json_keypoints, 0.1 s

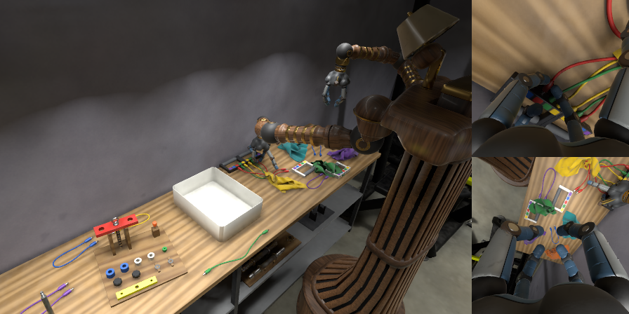R 536 -126 486, 0 0 -100, 98 -20 0, 44, tips 0 -32 178, 31 0 179, 0 31 178, -32 0 179. L 815 129 19, 0 0 -100, -99 -15 0, 162, tips 0 147 155, 13 -1 179, 0 -34 132, -17 -3 177. Base. Camera -480 1331 1170, 66 -52 -54, -59 -81 5
{"right": {"points": [535.7, -125.6, 606.5, 505.1, -119.3, 486.3, 567.2, -132.3, 486.6], "thumb": [0.0, -31.7, 178.5], "index": [31.5, -0.1, 178.6], "middle": [0.2, 31.4, 178.5], "ring": [-31.7, -0.1, 178.7]}, "left": {"points": [814.7, 129.3, 139.2, 724.9, 115.5, 19.0, 904.9, 143.4, 19.3], "thumb": [0.0, 147.4, 155.3], "index": [13.4, -0.8, 178.7], "middle": [0.0, -34.3, 132.0], "ring": [-17.2, -3.0, 177.1]}, "base": [0.0, 0.0, 0.000]}

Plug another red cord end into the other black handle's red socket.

{"right": {"points": [535.9, -125.3, 606.4, 505.1, -119.2, 486.2, 567.4, -132.2, 486.5], "thumb": [0.0, -31.8, 178.5], "index": [31.3, -0.1, 178.8], "middle": [0.2, 31.5, 178.5], "ring": [-31.8, 0.0, 178.7]}, "left": {"points": [815.0, 130.3, 138.2, 725.2, 116.3, 18.1, 905.2, 144.2, 18.4], "thumb": [0.0, 148.3, 154.7], "index": [14.4, -8.8, 179.7], "middle": [0.0, -34.6, 132.5], "ring": [-18.2, 0.0, 179.1]}, "base": [0.0, 0.1, 0.001]}
